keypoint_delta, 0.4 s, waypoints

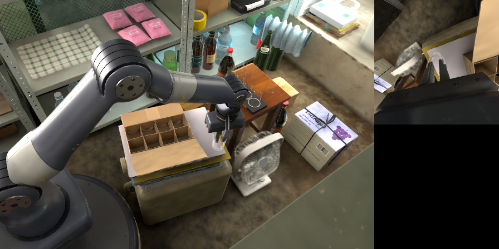R 147 788 543, -1 100 0, -97 -1 -23, 15. Base. Camera 1298, 4 80 60, 100 -5 0

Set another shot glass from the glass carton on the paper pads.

R500503500506500502497500500 B500500500
